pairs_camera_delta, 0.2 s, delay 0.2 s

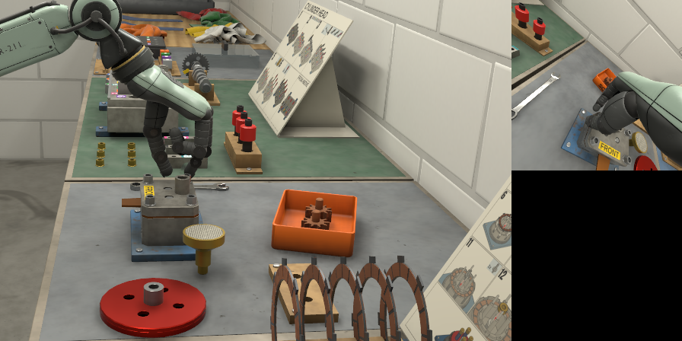R -120 -6 1158, -6 95 30, 99 1 17, 6, tips 25 39 149, 21 75 150, 8 53 90, -13 48 79. Camera 452, 5 -95 -31

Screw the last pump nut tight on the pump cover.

position x=-1 y=+8 z=-31 rotation rx=+0.4 ry=+0.2 rz=-0.1 grip=+1 thumb thumb_x=-5 thumb_y=-1 thumb_z=+0 index index_x=-1 index_y=+0 index_z=+0 ring ring_x=+0 ring_y=+0 ring_z=+0
